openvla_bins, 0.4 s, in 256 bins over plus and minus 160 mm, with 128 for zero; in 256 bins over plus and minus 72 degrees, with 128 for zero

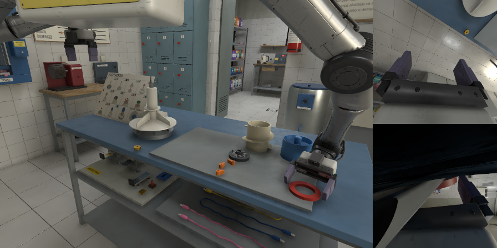R 349 179 616, -66 62 -42, 68 25 -69, 94. L -418 -266 847, -1 95 33, 96 10 -27, 94. Base. Camera 404, 1 -95 -33

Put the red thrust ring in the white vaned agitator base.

128 128 128 128 128 128 214 128 128 128 128 128 128 255 128 128 128
